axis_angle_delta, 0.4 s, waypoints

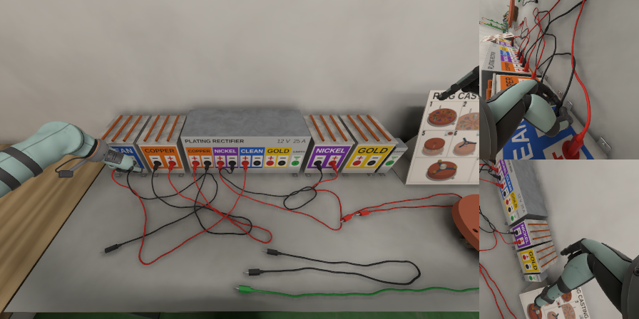R 470 -409 343, 11 -27 -96, 93 36 0, 61, tips 13 -11 103, 13 89 104, 5 37 63. L 585 362 46, 40 18 -90, 1 98 20, 4, tips 20 -29 88, 15 -53 92, 5 -38 52. Base. Head 0 34. Camera 183 0 509, 70 0 -72, 0 -100 0

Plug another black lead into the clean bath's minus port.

right position: 0.0 0.0 0.0; gripper: 6.0; thumb: 0.0 0.0 0.0; index: 0.0 0.0 0.0; middle: 0.0 0.0 0.1
left position: -1.0 0.0 0.1; rotation: 0.01 -0.67 0.75 0.7; gripper: 0.5; thumb: -0.3 0.2 0.2; index: 0.0 0.1 0.0; middle: 0.0 0.2 0.6
